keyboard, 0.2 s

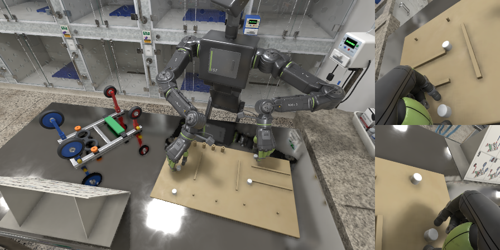R -32 696 476, 0 100 0, -75 0 -66, 19, tips 16 23 125, 15 71 125, 6 44 74, -10 40 66, -21 39 60. L 321 696 537, 0 100 0, -3 0 100, 20, tips 15 -22 124, 16 -72 125, 6 -43 75, -10 -40 66, -21 -39 60. Base. Camera 725, 1 69 73, 100 -1 0

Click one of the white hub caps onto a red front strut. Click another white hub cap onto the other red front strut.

R> d1 f5 x6 thumb 0 3 0 index 0 -3 0 L> f5 x5 thumb 0 -2 0 index 0 2 0
